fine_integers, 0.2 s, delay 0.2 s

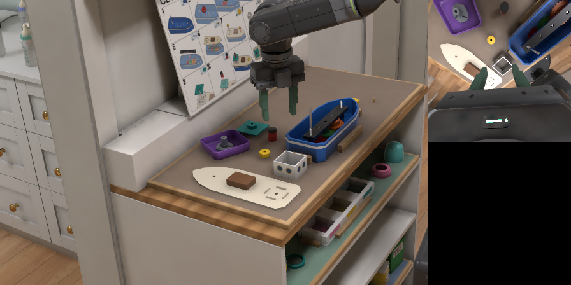R 513 -36 155, 0 -1 -100, -74 -67 1, 54. Base. Camera -49 1303 857, 43 -77 -47, -89 -44 -8
51320,-3551,15489,28633,-12733,38,5441,0,0,0

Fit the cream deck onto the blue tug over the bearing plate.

54575,5292,12178,30934,-5667,30,5441,1,7,2
